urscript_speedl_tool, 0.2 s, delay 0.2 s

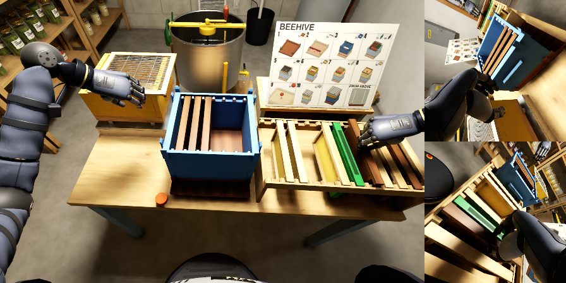R 472 508 349, 1 98 18, -100 0 6, 7, tips 15 30 124, 16 61 126, 6 43 69, -10 40 61, -21 40 55. L -250 425 449, 1 91 41, -100 -1 4, 36, tips 15 -21 125, 21 -72 126, 4 -73 126, -12 -73 122, -27 -75 109. Base. Camera 702, 0 81 59, 100 0 0

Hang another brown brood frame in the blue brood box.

speedl(in_tool([-0.040, 0.002, -0.223, -0.02, 0.00, 0.00]), a=5) # right
rq_move(255) # right
set_thumb([0.000, 0.000, 0.000]) # right
set_index([0.000, 0.000, 0.000]) # right
set_middle([0.000, 0.000, -0.007]) # right
set_ring([0.000, 0.002, -0.006]) # right
set_little([0.000, 0.003, -0.005]) # right
speedl(in_tool([0.000, 0.000, 0.000, 0.00, 0.00, 0.00]), a=5) # left
rq_move(159) # left
set_thumb([0.000, 0.000, 0.000]) # left
set_index([0.000, 0.000, 0.000]) # left
set_middle([0.000, 0.000, 0.000]) # left
set_ring([0.000, 0.000, 0.000]) # left
set_little([0.000, 0.000, 0.000]) # left
set_base([0.000, 0.000, 0.00])
